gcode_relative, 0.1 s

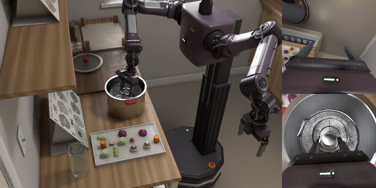R 501 -14 113, 23 11 -97, 43 -90 0, 59. L 226 695 319, 0 0 -100, 0 100 0, 110. Base. Camera 944 1296 1263, -29 -71 -64, -93 37 1

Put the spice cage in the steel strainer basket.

T1 G91 G1 X0.4 Y-0.2 Z-2.4 A0.0 B0.0 C0.0 S48.9
